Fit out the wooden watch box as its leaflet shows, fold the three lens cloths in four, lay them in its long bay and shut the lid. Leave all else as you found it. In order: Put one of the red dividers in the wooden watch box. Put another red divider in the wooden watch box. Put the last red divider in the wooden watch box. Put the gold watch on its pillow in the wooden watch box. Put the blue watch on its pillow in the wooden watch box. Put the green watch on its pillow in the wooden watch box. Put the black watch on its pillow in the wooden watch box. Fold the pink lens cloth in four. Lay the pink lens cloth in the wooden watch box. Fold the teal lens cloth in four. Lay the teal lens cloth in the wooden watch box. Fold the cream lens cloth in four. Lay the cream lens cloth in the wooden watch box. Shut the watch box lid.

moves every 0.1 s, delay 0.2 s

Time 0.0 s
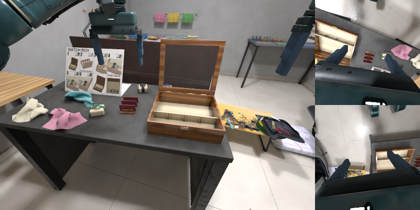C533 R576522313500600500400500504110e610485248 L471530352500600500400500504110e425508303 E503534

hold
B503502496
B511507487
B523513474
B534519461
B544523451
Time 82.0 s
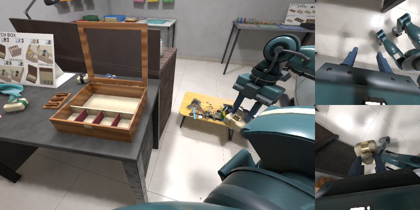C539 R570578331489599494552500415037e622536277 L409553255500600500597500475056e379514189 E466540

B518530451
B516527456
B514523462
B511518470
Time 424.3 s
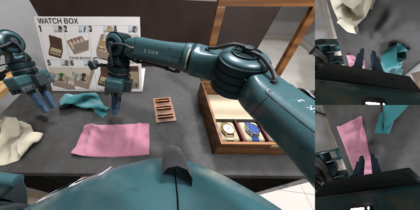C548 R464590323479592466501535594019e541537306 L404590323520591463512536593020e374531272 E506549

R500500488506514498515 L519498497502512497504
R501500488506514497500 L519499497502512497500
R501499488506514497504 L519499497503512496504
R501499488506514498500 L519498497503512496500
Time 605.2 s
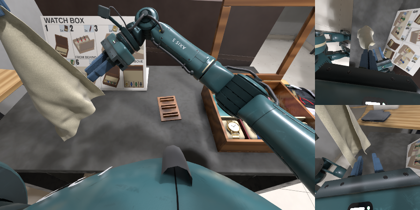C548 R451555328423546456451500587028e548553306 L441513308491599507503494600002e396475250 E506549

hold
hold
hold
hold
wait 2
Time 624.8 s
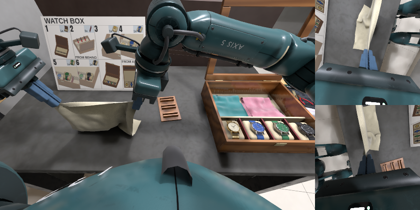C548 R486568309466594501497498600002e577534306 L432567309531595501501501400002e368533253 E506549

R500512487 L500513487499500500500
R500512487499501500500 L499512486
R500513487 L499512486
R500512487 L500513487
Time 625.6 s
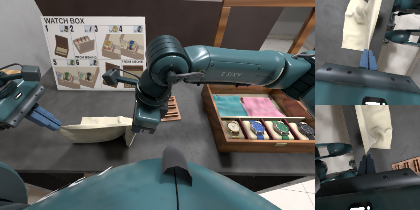C548 R486579297466594500499500600002e578540306 L432577297531595500501500400002e368547243 E506549

R500503497
hold
hold
hold
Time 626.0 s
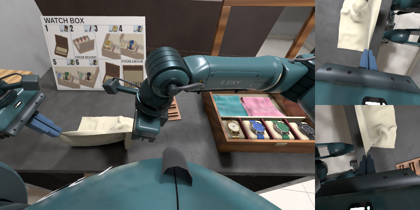C548 R486581295466594500499500600002e577541306 L432580295531595500501500400002e368549240 E506549

R500497501500501499500 L500497501
R500495503500501497500 L500495503
R500492506500500495500 L500492506500500499500
R500491507500500493500 L500490507
R500489507500500493500 L500489507500500498500
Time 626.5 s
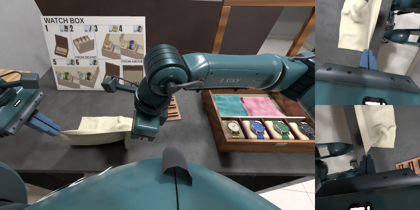C548 R486580295468595500500500600002e576540306 L432578295531595500501500400002e368548241 E506549

R500489507500500493500 L500489507
R500489508500500493500 L500489507500501499500
R500489508500500493500 L500489507500501499500
R500489507500500493500 L500489507500500499500
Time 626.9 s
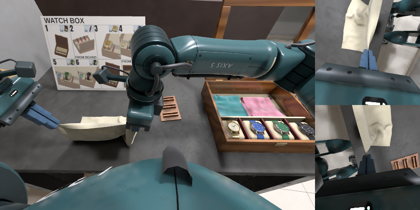C548 R486576298478597500500500600002e571534307 L432574298533594500501500400002e368545243 E506549

R500489507500500493500 L500489508500500498500
R500490507500501494500 L500490507
R500491506500501494500 L500492506500500499500
R500493504500500495500 L500494505
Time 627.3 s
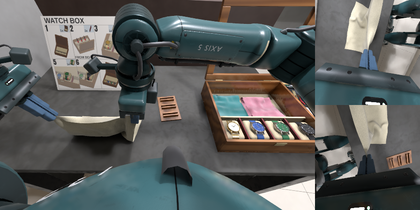C548 R486571301488599500499500600002e566529308 L432569301534594500500500400002e367542246 E506549

R500495503500500497500 L500495503
L500497501500500499500
hold
hold
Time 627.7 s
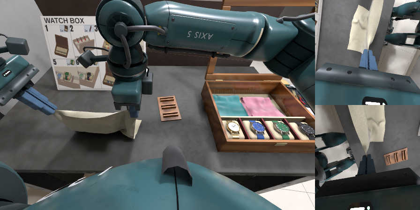C548 R486568303495600500500500600002e562525308 L432566303535594500500500400002e367539248 E506549

hold
R501498503500500499500 L500498503
R501495506 L500496506
R501492508500500499500 L500493508
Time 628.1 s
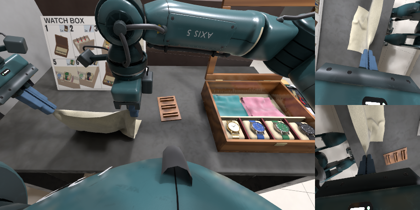C548 R486568304495600500500500600002e562525308 L432566304536593500500500400002e367539248 E506549

R501490509500500499500 L500491510
R501489511500500499500 L500490511
R501488511500500499500 L500490511
R501488511 L500490511
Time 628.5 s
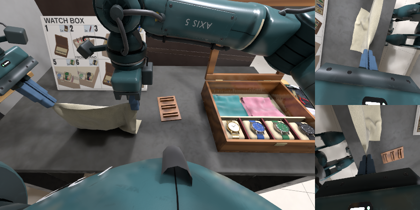C548 R486564307496600499500501600002e561523307 L432563307536593500500500400002e368536251 E506549

R501489511500500498500e496488498 L500491511
R501490511e497481496 L500491511
R500489510 L500491511
R501489510501500499500 L500490511
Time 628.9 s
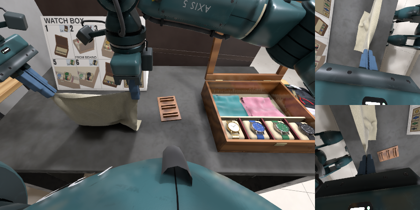C548 R487559312499600499500501600002e560520307 L432559312536593500500500400002e368530254 E506549

R501490511 L500490511
R501491511500500499500 L500491511
R501491511e498490497 L500492510
R501492511e498487496 L500493510
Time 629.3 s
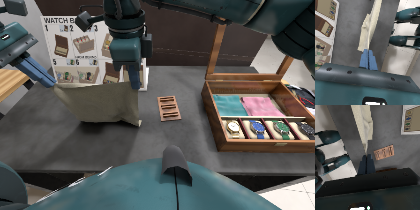C548 R487555317500600500499500600002e559515306 L432554317536593500500500400002e370525258 E506549

R501492511e498487496 L500493511
R501493510e497493498 L500492511
R501492510500501500500 L500492510
R501492511 L500492510
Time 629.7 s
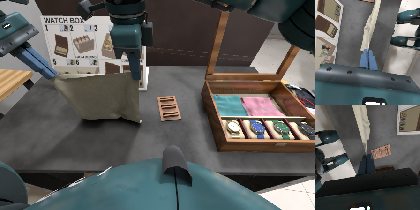C548 R487551321500600500499500600002e558510304 L432551321536593500500499400002e371521261 E506549

R501492511 L500492511
R500493510 L500493510
R500493509 L500493509
R501493508 L500493508
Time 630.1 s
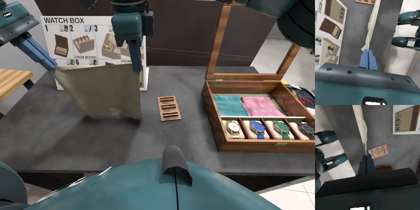C548 R487548326500600499500501600002e557509304 L432547326536593500500500400002e373516264 E506549

R501494507 L500493506e503497506
R500495505 L499494505
R500496504e498492497 L499495504
R500497503e498492497 L500496503
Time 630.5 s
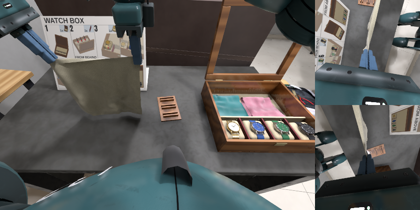C548 R488545329500600500500500600002e555508303 L432545329536593500500500400002e375514266 E506549

R500497502e499492497 L500497502
hold
hold
L500500500
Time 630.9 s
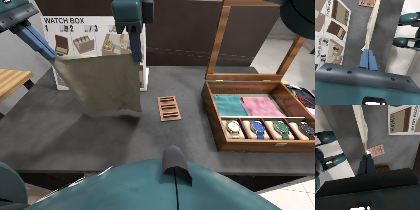C548 R487544330500600500500500600002e554505302 L432543330536593500500500400002e375513268 E506549

hold
hold
hold
hold
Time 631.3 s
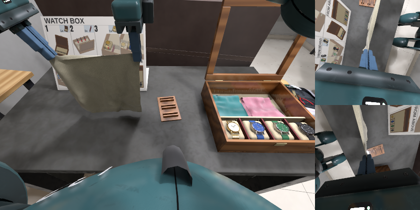C548 R487544330500600500500500600002e554505302 L432543330536593500500500400002e375513268 E506549

hold
hold
hold
hold
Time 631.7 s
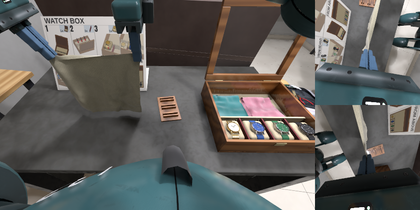C548 R487544330500600500500500600002e554505302 L432543330536593500500500400002e375513268 E506549

hold
hold
hold
hold
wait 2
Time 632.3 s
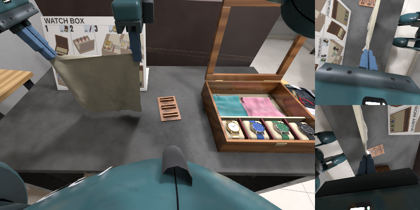C548 R487544330500600500500500600002e554505302 L432543330536593500500500400002e375513268 E506549

R500502500 L500502500
R500504500 L500504500
R500506500 L500507499
R500507499 L500508499
R500508498 L500509498
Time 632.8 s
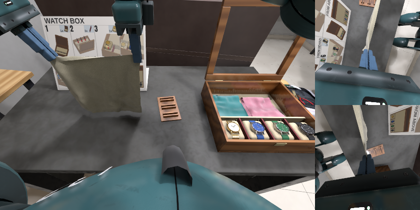C548 R487545330500600500500500600002e555505302 L432545330536593500500500400002e375513268 E506549

R500508498 L500508498
R500508497 L500508497
R500508495 L500508496
R500507494 L500507494
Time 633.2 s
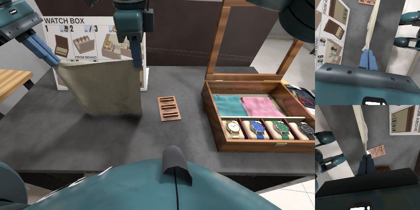C548 R487548330500600500500500600002e555507303 L432548329536593500500500400002e374515267 E506549

R500507494 L500507493
R500507493 L500507493
R500507492 L500507492
R500507490 L500507491
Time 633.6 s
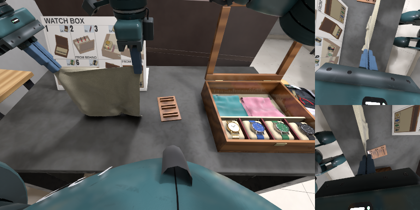C548 R487552327500600500500500600002e557508303 L432551327536593500500500400002e373517265 E506549

R500508489501500500500 L500507489501500500500
R500508489 L500507489
R501507489 L500508489
R501508489500500500500 L500508489
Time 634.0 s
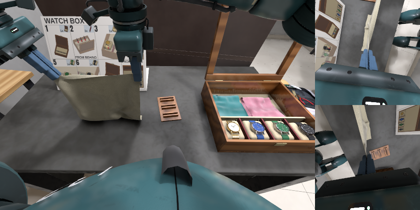C548 R487555323500600501500499600002e559509304 L432554323536593501501501400002e371521262 E506549

R500508489 L500509489
R499509488 L499509488
R500510488 L499510487
R500511487 L500511487
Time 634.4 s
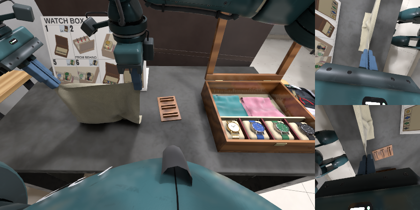C548 R487559317500600501500499600002e560510304 L432559317536593501501501400002e369526258 E506549

R500511487 L500512487
R500512487 L500512487
R500513487 L500513487
R500512487 L500512486
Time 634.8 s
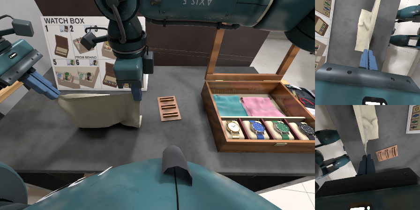C548 R487563312500600501500499600002e561511304 L432563312536593501501501400002e368531254 E506549

R500512487 L499512486
R500512487 L500512487
R500512486 L500513487
R500512486499500500500 L500512486
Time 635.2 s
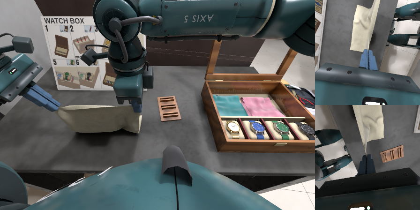C548 R488568307500600501500499600002e562513305 L432568306536593501500501400002e368538250 E506549

R500512487 L500512486499500501500
R500512487 L500512487
R500512487 L499512487
R500511487 L499511488e501512486
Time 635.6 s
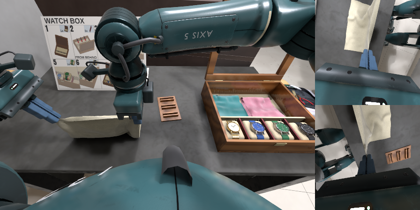C548 R488574301501600500500500600002e562515305 L432574301535594500501500400002e368544245 E506549

R500510489 L500510489e501509488
R500508492e499500500 L500508492
R500506494 L500505494
L500503497
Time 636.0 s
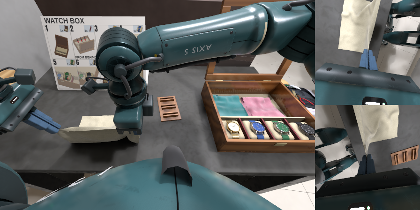C548 R488578296500600500500500600002e561516306 L432578296535594500501500400002e368549240 E506549

hold
L500500500
hold
hold
hold
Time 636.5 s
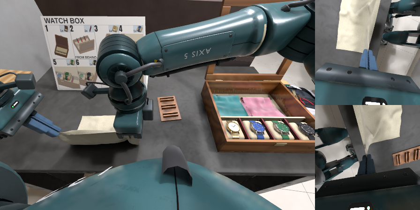C548 R488579295501600500500500600002e560516306 L432579295535594500501500400002e369551238 E506549

R500501502499500500500 L500501503499500500500
R500502505498500500500 L499502505
R500503509497500500500 L499503508498501500500
R499503511497500500500 L499503510497501501500
R499504512497500500500 L499504510496501501500
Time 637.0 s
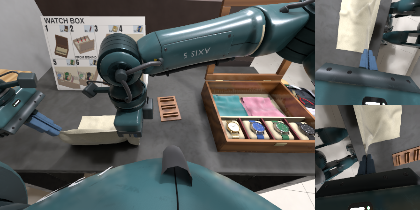C548 R488580296501600498500502600002e561517306 L432580296535594499501499400002e368550239 E506549

R499504512497500500500 L499504510497500501500
R499504512497500500500 L499504511497500500500
R500504511497500500500 L499504511497501500500
R500505511497500500500 L499505510497501500500
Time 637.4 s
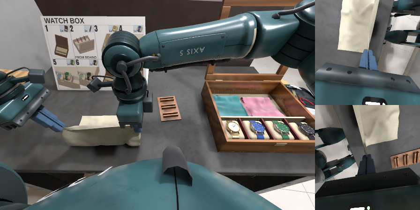C548 R487581301500600494500506600002e561520307 L431581300534594494500494400002e368544244 E506549

R499506511497501500500 L499505510497501501500
R499506511496501500500 L499506510497501501500
R499506510496500500500 L499506510497500500500
R499507510496500500500 L499506510497500500500
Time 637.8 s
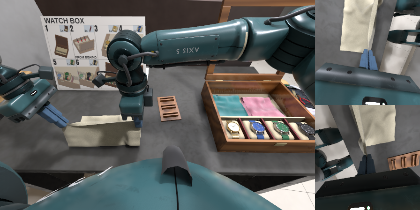C548 R487583306500599489500511599002e561523307 L431583304534593489498489401002e368538250 E506549

R499507510497500500500 L499506510496501500500
R499506510497500500500 L499507510496501500500
R499506510497500500500 L499507510497500500500
R499507510496500500500 L499506510497500500500
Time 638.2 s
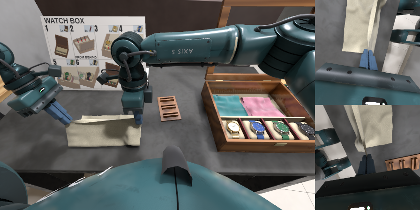C548 R486586311500599483500517599002e559527308 L431586309534593483497483402002e369531258 E506549

R499507509496500500500 L499506509497501500500
R500507508497500500500 L499507508497501500500
R500507507497500500500 L499508507497501500500
R499507507497500500500 L499507507497501500500
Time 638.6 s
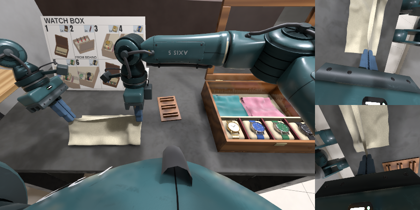C548 R486589314500598478500522598002e557529308 L430589313534592479497479402002e370527262 E506549

R499508507497500500500 L500507507497500500500e507490514
R499508507497500500500 L500508507497500500500e507488513
R500507507497500500500 L499507507497501500500e508489514
R500507507496500500500 L499507507497501500500e509490515
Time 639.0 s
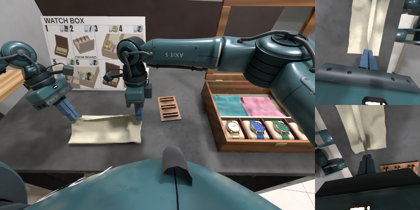C548 R485592317501596474500526596002e556532308 L430592316534591474496474403002e373523268 E506549

R500507507496500500500 L499507507497500500500e509493515
R499507507 L499507507497500500500e508494513
R499507506498501500500 L499507506498501500500e508494512
R499507505498500500500 L500506505498501501500e508493511
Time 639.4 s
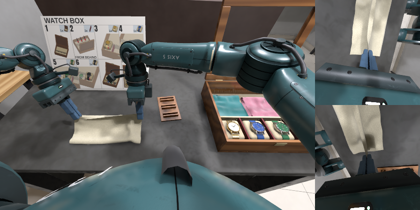C548 R485595320501595469500531595002e553535308 L430595319534589470495470405002e376519274 E506549

R500506504498500500500 L500506504e508494511
R500506504498500500500 L500506504498500501500e508494510
R500506504 L499506504e508495510
R500506503498500500500 L499506504498501501500e508495510
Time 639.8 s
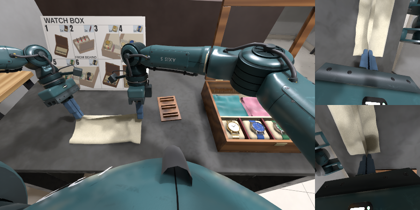C548 R485598323500594466500534594002e551538308 L429598321533588467494467406002e380517279 E506549

R500506503 L500506503e508496510
R499506504499500500500 L500506504499500501500
R499505504499500500500 L499505504499500501500
R500504503 L500503503499500501500
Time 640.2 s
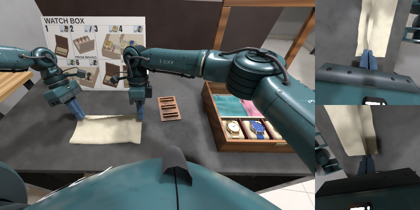C548 R485601324500593464500536593002e549540308 L429601323531588464494464407002e383515284 E506549

R500503501499500500500 L500502502
hold
hold
hold
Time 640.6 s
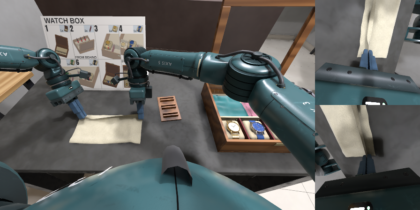C548 R485603326500593463500537593002e547541307 L429602324530588463495463407002e385515286 E506549

R500500501499500500500 L500500500498501501500
R500500501497500500500 L500500500497501501500
R500500500495500500500 L500500501496501502500
R500500500495500500500 L499500501495501502500e511496511
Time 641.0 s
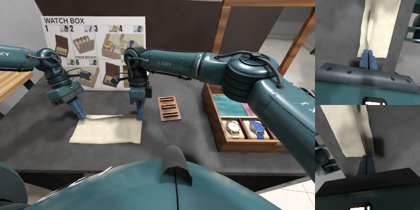C548 R485603326500592461500539592002e547541307 L429602324529588462494462408002e385515286 E506549

R500500501495500500500 L500500502495501502500
R501500501495500500500 L500500502495502502500e513496512
R501500501495500500500 L499500501495502502500
R500500500495500500500 L500500501495501502500
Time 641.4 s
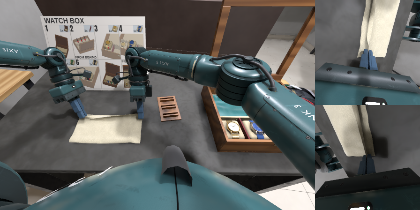C548 R485602326500589455500545589002e544543307 L429602325527585456494455411002e389514291 E506549

R500500500495500500500 L500500501496501502500
R500500501 L500500501497501502500
hold
hold
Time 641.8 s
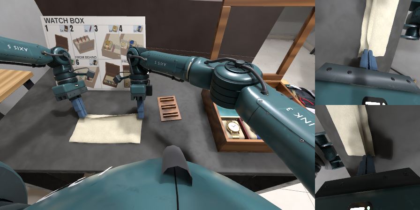C548 R485602326500586449500551586002e541544306 L429602325523583449494449414002e394513295 E506549

hold
R501500500500500500514 L499499500500500500515
R501500500500500500508 L499499500500500500508
R500499500
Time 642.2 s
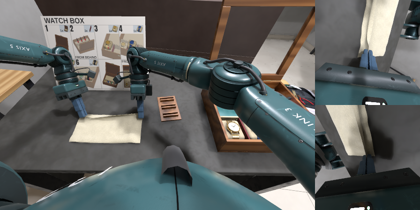C548 R485603326500586449499551586003e540545305 L429602325523583449494449414002e394513296 E506549

L500500500500500500497
hold
L500500500500500500506
hold
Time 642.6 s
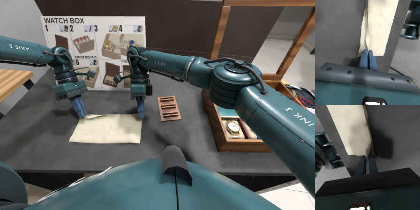C548 R485602326500586449499551586009e540544306 L429602325523583449494449414003e394513295 E506549

hold
R500500500500500500509 L501500500500500500510
hold
hold
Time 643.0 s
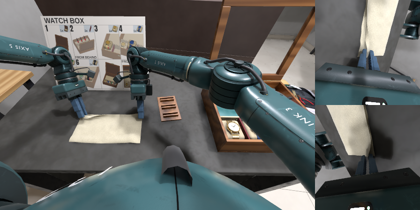C548 R485602326500586449499551586011e540544306 L429602325523583449494449414013e394513295 E506549

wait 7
R500500501501501500500 L500500501502500500500
R500500503503501501500 L500500503504499500500
R500501504506500502500 L500500504506499501500
R500501505508500502505 L500501505507500502504
